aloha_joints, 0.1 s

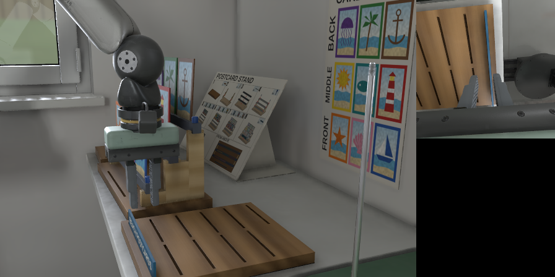R joints 47 34 5 102 -4 44 51, 424 -351 106, 0 0 -100, -100 0 0, 24. Torso joints 461. Base. Camera 301 -974 348, 35 91 -22, 93 -35 0
[0.812, 0.602, 0.095, 1.781, -0.077, 0.763, 0.898, 0.22, 0.461, 0.000, 0.000, 0.000]

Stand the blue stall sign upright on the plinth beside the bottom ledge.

[0.810, 0.604, 0.095, 1.778, -0.077, 0.765, 0.899, 0.22, 0.461, -0.009, 0.001, 0.000]
